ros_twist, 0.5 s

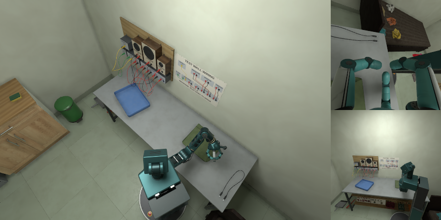R -8 -452 259, -72 27 -63, 22 96 15, 22, tips 0 -19 136, 16 9 137, -17 10 136. Base. Camera -168 44 1620, 46 -23 -86, -45 -90 0

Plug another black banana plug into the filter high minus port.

twist: {linear: {x: -0.003, y: 0.000, z: -0.001}, angular: {x: 0.00, y: 0.00, z: 0.00}}
gripper: {position: 0.022}
thumb: {thumb_x: 0.000, thumb_y: 0.000, thumb_z: 0.000}
index: {index_x: 0.000, index_y: 0.000, index_z: 0.000}
middle: {middle_x: 0.000, middle_y: 0.000, middle_z: 0.000}
cmd_vel: {linear: {x: 0.103, y: -0.011}, angular: {z: -0.419}}
